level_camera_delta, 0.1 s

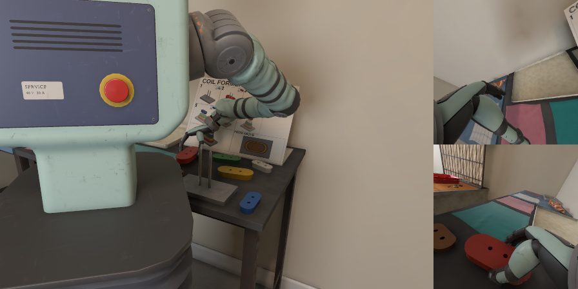R -84 375 952, -19 87 -46, -93 0 38, 49, tips 12 8 104, 18 71 105, 4 69 105. L -386 93 1000, 0 100 0, 22 0 -98, 81, tips 13 10 103, 18 -89 104, 3 -90 105. Base. Camera 407, 1 34 94, 100 -3 0

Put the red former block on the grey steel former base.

R500459501500500500485t501517498i500489499m500493499 L500500500500500500500
